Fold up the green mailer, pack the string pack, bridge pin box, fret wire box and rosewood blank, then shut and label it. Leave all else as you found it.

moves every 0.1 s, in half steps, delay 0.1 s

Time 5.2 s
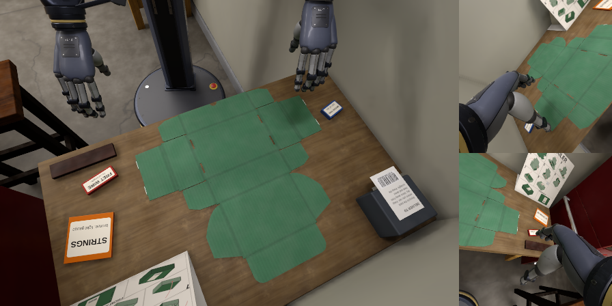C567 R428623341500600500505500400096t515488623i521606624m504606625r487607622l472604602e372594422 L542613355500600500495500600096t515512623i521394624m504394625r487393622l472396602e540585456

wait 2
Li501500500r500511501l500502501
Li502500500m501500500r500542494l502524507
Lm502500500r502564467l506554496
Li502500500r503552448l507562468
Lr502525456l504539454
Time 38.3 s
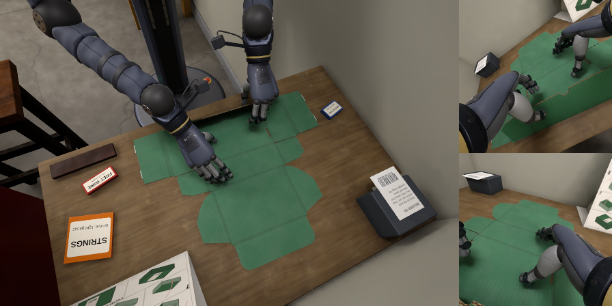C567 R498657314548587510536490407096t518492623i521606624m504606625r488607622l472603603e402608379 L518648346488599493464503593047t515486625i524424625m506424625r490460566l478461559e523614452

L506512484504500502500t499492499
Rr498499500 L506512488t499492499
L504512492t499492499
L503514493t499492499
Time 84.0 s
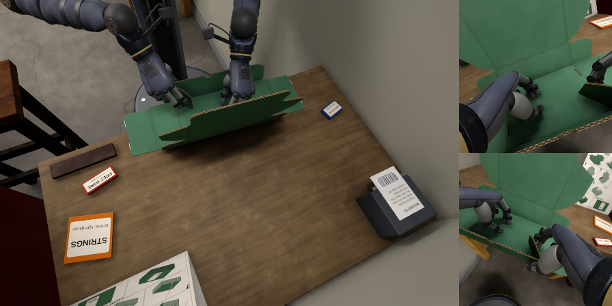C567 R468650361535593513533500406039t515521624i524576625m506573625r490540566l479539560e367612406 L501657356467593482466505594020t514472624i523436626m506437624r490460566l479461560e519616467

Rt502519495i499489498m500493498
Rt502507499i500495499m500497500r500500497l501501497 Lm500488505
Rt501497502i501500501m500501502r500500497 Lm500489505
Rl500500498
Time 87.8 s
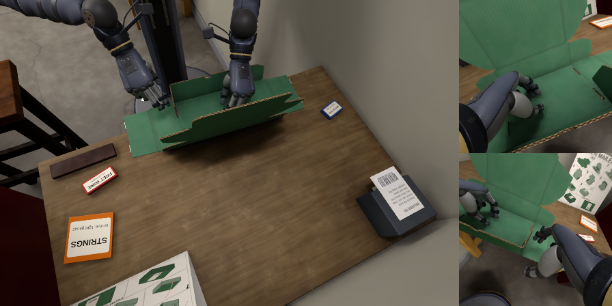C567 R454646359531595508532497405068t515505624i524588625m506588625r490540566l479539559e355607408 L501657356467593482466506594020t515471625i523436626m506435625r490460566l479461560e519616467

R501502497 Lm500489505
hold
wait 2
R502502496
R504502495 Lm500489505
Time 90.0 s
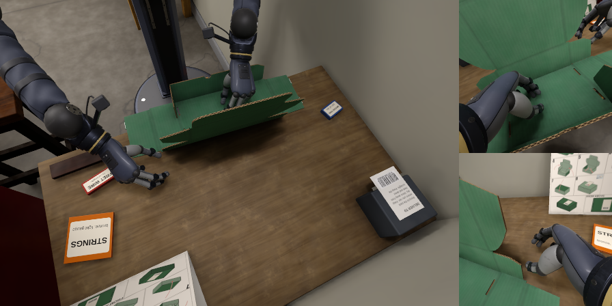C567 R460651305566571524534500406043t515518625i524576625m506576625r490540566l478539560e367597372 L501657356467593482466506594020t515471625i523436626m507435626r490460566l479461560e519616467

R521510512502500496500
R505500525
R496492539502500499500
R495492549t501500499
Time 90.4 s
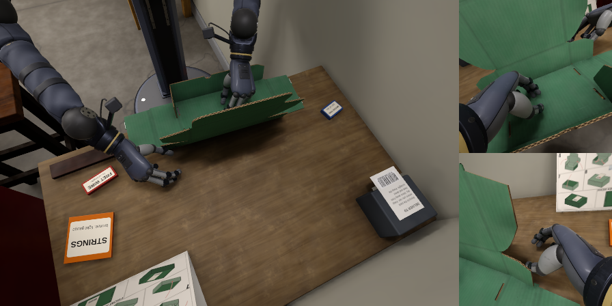C567 R466653309569567526534500406044t514518625i524576625m506576626r490540566l478539560e370600374 L501657356467593482466506594020t515471625i523436626m507436625r490460566l479461560e519616467

R498498553501500497500
R502500549501500494500 Lm499487505
R508502543503500493500t501498500
R519504531504500492500 Lm499487504
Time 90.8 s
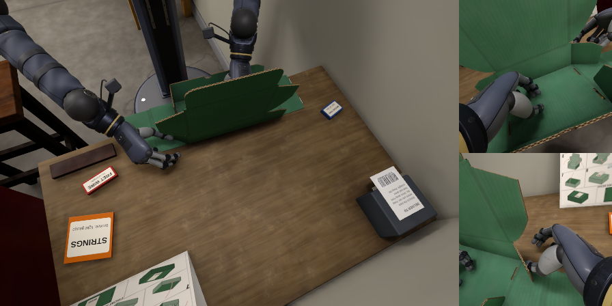C567 R465652320571566526534500406041t515520624i524576625m506576626r490540566l478539560e363601379 L501657356467593482466506594020t515471625i523436626m506435625r490460566l479461560e519616467

R528506520504500492500t500498501m500499500
R530506511503500493500i500499500
R527506508504500495500t500502501i500496500m500496500
R521504505504500495500t501507499m500496499r500500499l501500499
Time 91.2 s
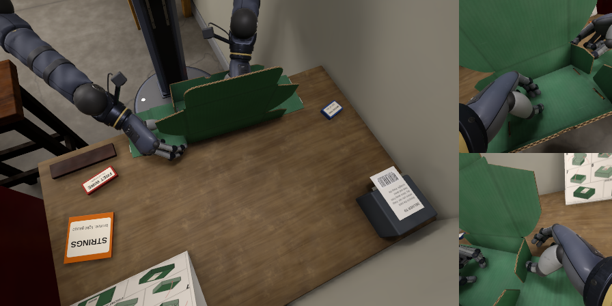C567 R470652326574561527534500406043t515518624i524576625m506576626r490540566l478539560e365603382 L501657356467593482466506594020t515471625i523436626m506435625r490460566l479461560e519616467

R514504503502500496500t501517497i499492499m500491498r500500497l501500497 Lm500488505
R513504501501500497500t502529492i499487497m500486496
R513504501501500497500t503527491i499486496m499487495r500500497l501500497
R512504504t503523491i499486496m499489496r500500497l501500497
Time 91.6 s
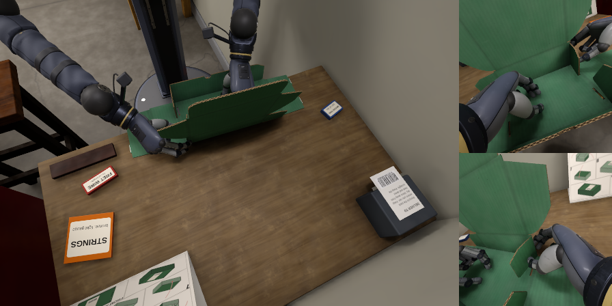C567 R473652327576558528534500406020t515533622i523569625m506566624r490540564l479539558e367604382 L501657356467593482466506594021t515471625i523436626m506435625r490460566l479461560e519616467

R512504504t502512495m500494498
R512504504t501509497i499490498m500493499r500500497l500500498
R513504505t501508498r500500497l500500498
R515504507t501507498i499491499l500500498
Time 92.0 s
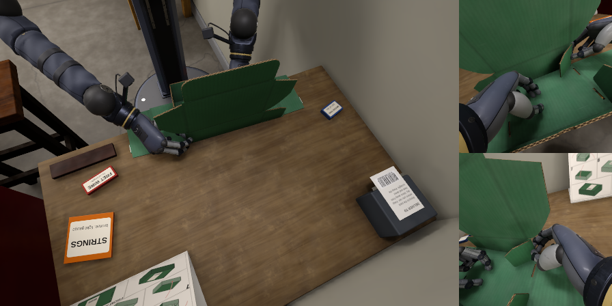C567 R474652327577558528534500406000t516546618i523561623m506559621r490540561l479539555e368604383 L501657356467593482466506594020t515471625i523436626m506435625r490460566l479461560e519616467

Rt501505499i500494499m500496500r500501497l500501498
R514506510t500500501i500497500m500499501
Rt500496502i500499500m501501502l500501499 Lm501488506
Rt500493502i500501500m501503502r500501499l500501499
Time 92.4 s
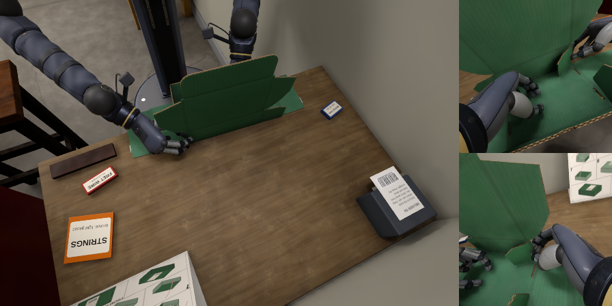C567 R474652327577558527533500406000t515544620i523559624m506558622r490541557l479540552e368604383 L501657356467593482465506594020t515471625i523436626m506435625r490460566l479461560e519616467

Rt500493502i500502500m501504502r500502499
Rt501494502i500503501r499502500l500501500
Rm500500501r499501502l500500502 Lm500487505
Rt501498501r500499503l501499503
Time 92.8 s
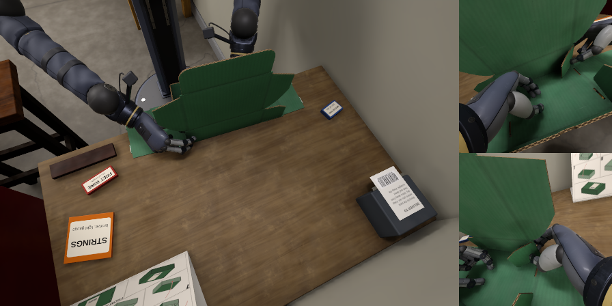C567 R476653328577558528534500406011t514536622i523562624m507562624r490542556l478541551e369605383 L501656356467593482465506594020t515471625i523436626m507435626r490460566l479461560e519616467

Rt501498500r500499504l501499503
Rt501498501i500499500m500499500r500499503l501499503
hold
R502504496t500501500m500499500r500500499l500500499
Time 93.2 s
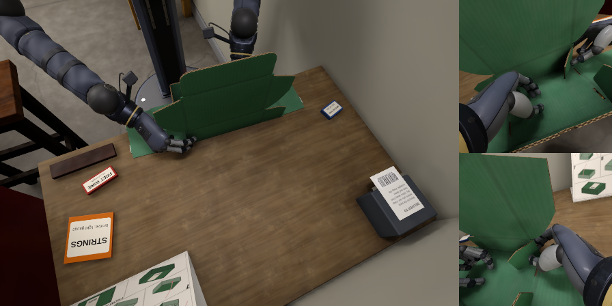C567 R476653328577558528534500406016t515533623i523564625m507563625r490541561l479540555e369605383 L501656356467593482465506594020t515471625i523436626m507435626r490460566l479461560e519616467

R501504494t500501499i500501500m500501500 Lm500487504
R500502490t500499499i500503500m500502500
R498502487t500497500i500504500m500504500r500500499
R497502482t500496500i500505500m500505500
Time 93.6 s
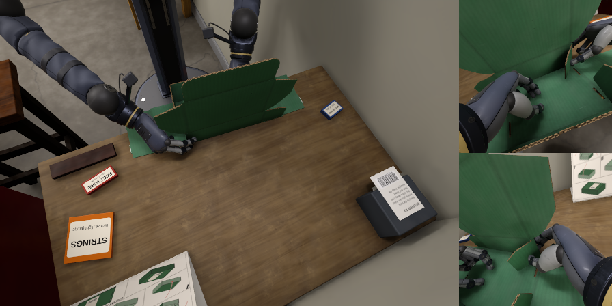C567 R476653328577558528534500406018t515532623i523565625m507564626r490541560l478540554e369605382 L501657356467593482465506594020t515471625i523436626m507435625r490460566l479461560e519616467

R496502481t500486501i500511500m500512500r500500502l500500502
R495502482t500477500i500516500m500516500l500500503
R493502483t500476500i500512500l500500503 Lm499488505
R493502486t501481499r500500502
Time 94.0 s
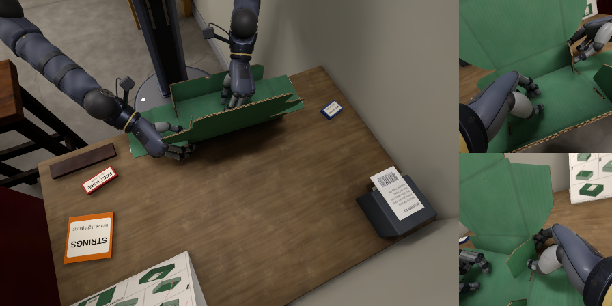C567 R475653325577558528534500406042t515519624i523576626m507576626r490541561l478540556e369604381 L501657356467593482465506594020t515471625i523436626m507435625r490460566l479461560e519616467

R488502489t500497500r500500502l500500502
R474498491499500506500t500505501r500500502
R458494492498500511500t500508501r500500502 Lm500488505
R444490493496500515500r500500502l501500501
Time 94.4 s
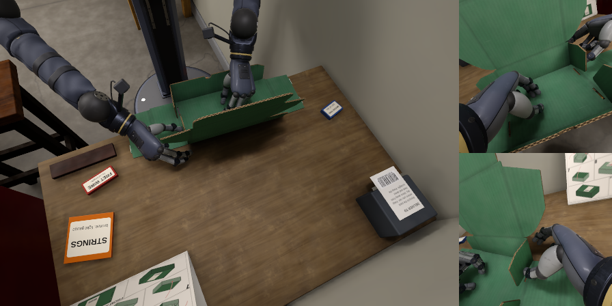C567 R471652322576559528534500406062t515506624i523582625m507583626r490541563l478540558e367603380 L501657356467593482466506594020t515471625i523436626m506435625r490460566l479461560e519616467

R439490493494500516500
R462492495r500499501
R488500496499500503500r500499501l500499501
hold
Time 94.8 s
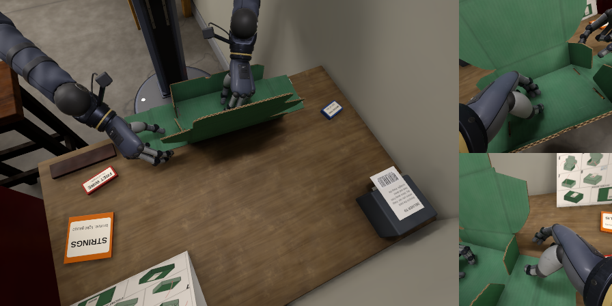C567 R460650322570567526534500406057t515511625i523582625m507583626r490541565l479540559e358598380 L501657356467593482466506594021t515471625i523436626m506435625r490460566l479461560e519616467

R503502498
hold
hold
R489500530482500505500t500497500i500503500m500503500e482516549
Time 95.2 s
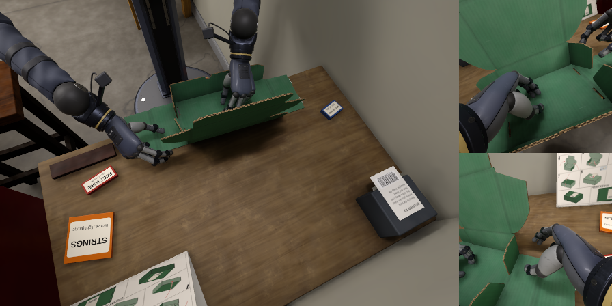C567 R460650322570567525534500406057t515511625i523582625m507583626r490540566l478539560e358598380 L501657356467593482466506594020t515471625i523436626m506435625r490460566l479461560e519616467

R475498563464502511500e472536604
R467498579456504511500t500498500
R466498584449506511500 Lm501487506
R462500592440508512500
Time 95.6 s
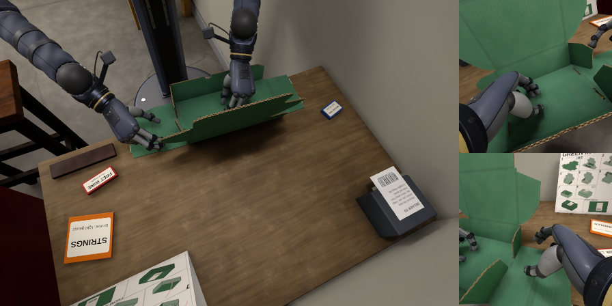C567 R455650332566575509533482407062t515508625i523585626m507585626r490540566l478539560e353604398 L501657356467593482466506594020t515471625i523436626m506435625r490460566l479461560e519616467

R460500591437508514500
R464502581440508515500
R472504568445508511500
R477504555451506507500
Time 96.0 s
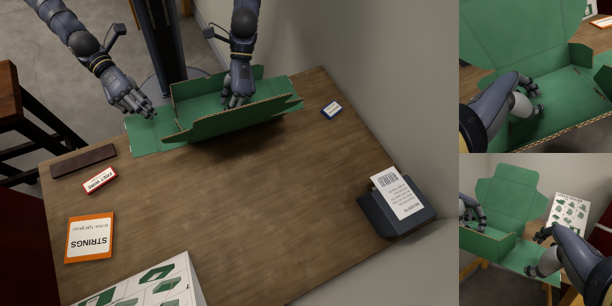C567 R446649350558576471532446422062t515508625i523585625m507585626r490540566l478539560e356607437 L501656356467593482465506594020t515471625i523436626m507435626r490460566l479461560e519616467

R483506539459504504500 Lm500488504
R488506525465502502500
R497510509471502500500 Lm499488504
R503518493478502496500
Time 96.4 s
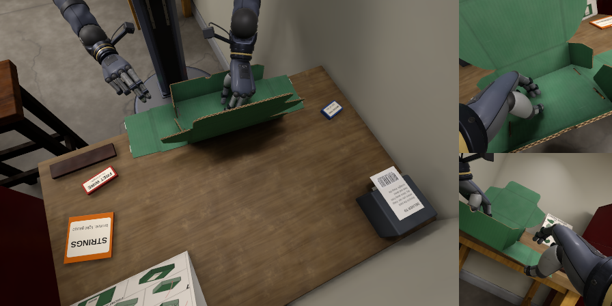C567 R442649359554565446532425442062t515508625i523585625m507585626r490540566l478539560e363604453 L501657356467593482465506594020t515471625i523436626m507435626r490460566l479461560e519616467

R510528476481502494500
R517538461483502493500
R518534456488500494500
R519522460495500496500
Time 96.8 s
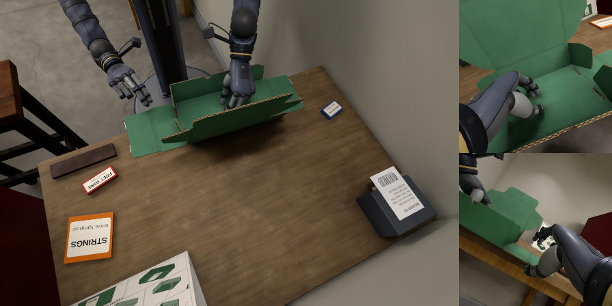C567 R444654354555553436528416454062t515508625i523585625m507585626r490540566l478539560e370609449 L501657356467593482466506594020t515471625i523436626m506435625r490460566l479461560e519616467

R516508467
R515500473
R510494479
R504490485
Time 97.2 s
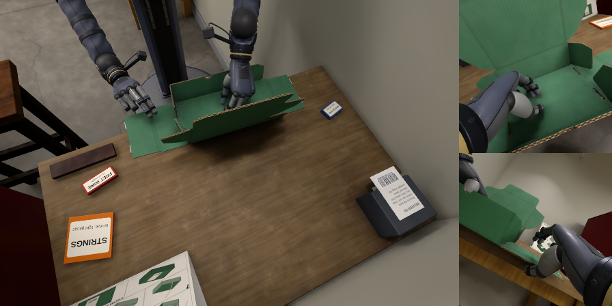C567 R447656347556550434526414457062t515508625i523585625m507585626r490540566l478539560e374612442 L501657356467593482466506594020t515471625i523436626m506435625r490460566l479461560e519616467

R500482490500502500500
R498476494t500499500i500501500m499501500 Lm500488505
R498470494500502500500t500494500i500506500m499505500
R495466493502502499500m500505500
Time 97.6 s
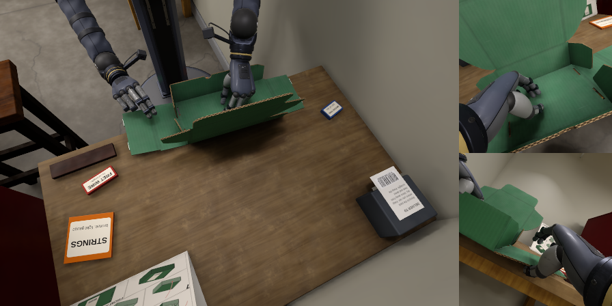C567 R447652346555550434526414456063t515507625i523585626m507586626r490540566l478539560e374612443 L501657356467593482466506594020t515471625i523436626m506435625r490460566l479461560e519616467

R495458493502502496500t500496500
R495452493502502496500
R499446496505500497500
R507442495508498497500t499503500
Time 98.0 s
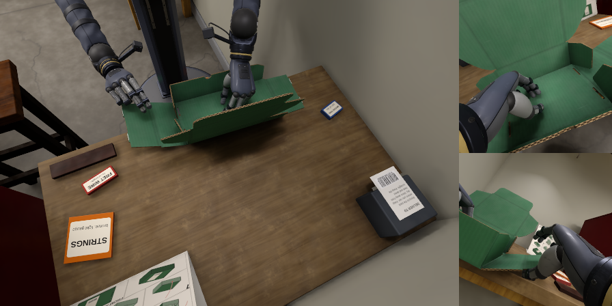C567 R446643345555550433524414455077t515499624i523591626m507590626r490540566l478539560e371610446 L501657356467593482466506594020t515471625i523436626m506435625r490460566l479461560e519616467

R519438496512492496500
R532438497517488496500t500504500 Lm501489505
R544446501518486497500t501504500
R549462505519484499500
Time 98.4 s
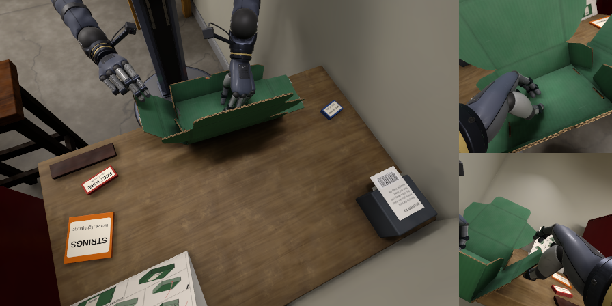C567 R450630345560554441524417449075t514500624i523591626m507590626r490540566l478539560e366609445 L501657356467593482466506594020t515471625i523436626m506435625r490460566l479461560e519616467

R553476507517482503500t502504501
R555484509515482504500 Lm500489505
R541490506509486503500
R518496502t502502500
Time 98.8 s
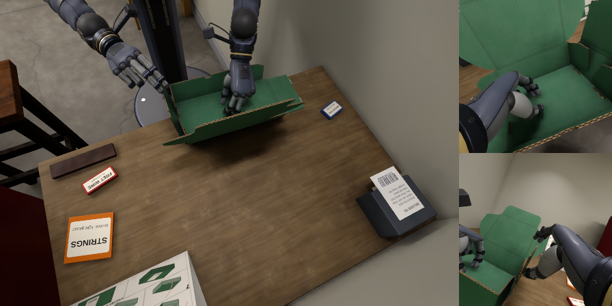C567 R461624348566562456532425443072t514503624i523591626m507590626r490540566l478539560e363610435 L501657356467593482465506594020t515471625i523436626m507435625r490460566l479461560e519616467

Rt502501500 Lm499489505
R502502499
R501504497t502500500
R497504495501502502500
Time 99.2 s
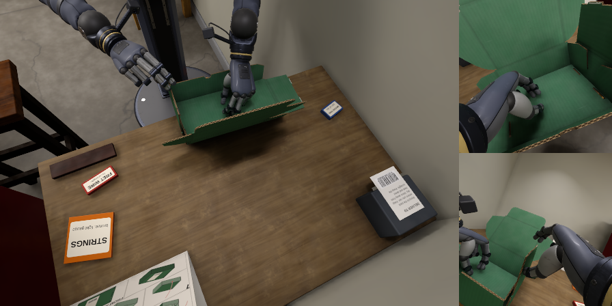C567 R463623348566562459534426443071t514505625i523591626m507590626r490540566l478539560e363611433 L501657356467593482465506594020t515471625i523436626m506435625r490460566l479461560e519616467

R476512490501508502500t502499500
R447522483500518500500t502500500m500499500
R433530481500520500500t500502500i500499500
R434528485500516500500t500509500i500496500m500495499r500500498l501501498
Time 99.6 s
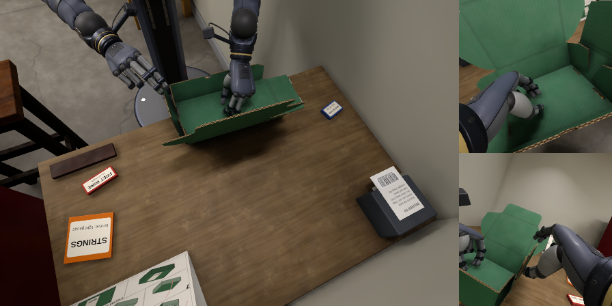C567 R457625346563563455531426440071t516505625i523591626m507590626r490540566l478539560e363610437 L501657356467593482466506594020t515471625i523436626m506435625r490460566l479461560e519616467

R444524500501510502500t500517499i500492500m500492499r500500497l501500497 Lm500489504
R455518523t501519499i500490500m500490499r500500497l501500497
R468512549504498502500t500493500i500501500m500502501r500500502l500500501
R476510570504494502500r500500502l500500502
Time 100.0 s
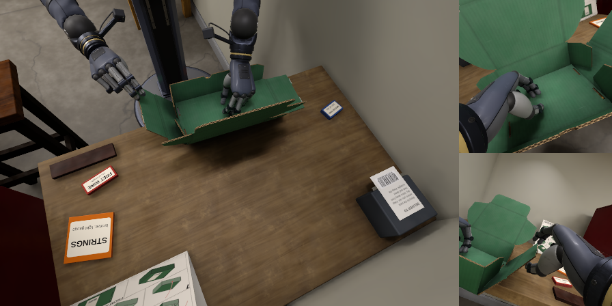C567 R445630347559563450526426438049t516519624i523584626m507583625r490540563l479539557e359605445 L501657356467593482466506594020t515471625i523436626m506435625r490460566l479461560e519616467

R484508557504494502500t499485500
R494504523r500500501
hold
hold
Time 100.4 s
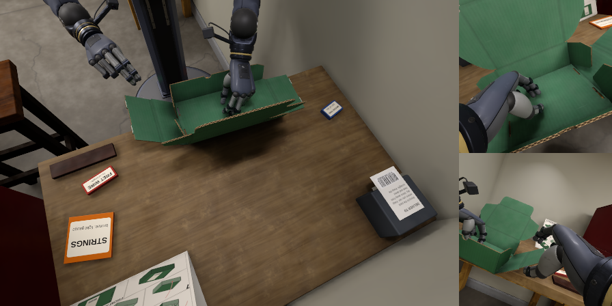C567 R440632359560565454530428437067t515506624i523588626m507588626r490540565l479539559e353599452 L501657356467593482466506594021t515471625i523436626m506434625r490460566l479461560e519616467

hold
hold
R484534519507518475500
R466568535515536451500t500501500i500499500
